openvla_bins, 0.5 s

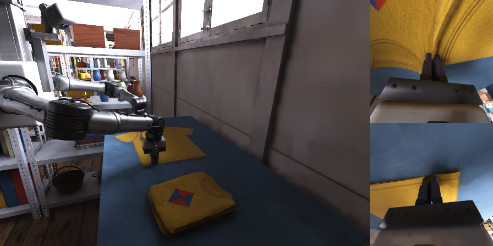R -139 169 820, -3 95 31, -93 9 -36, 5. L -295 40 1194, -3 95 32, -93 9 -35, 5. Base. Camera 437, 3 -95 -31

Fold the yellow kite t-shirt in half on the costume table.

133 120 127 128 128 127 0 133 120 127 127 128 128 0 128 128 128
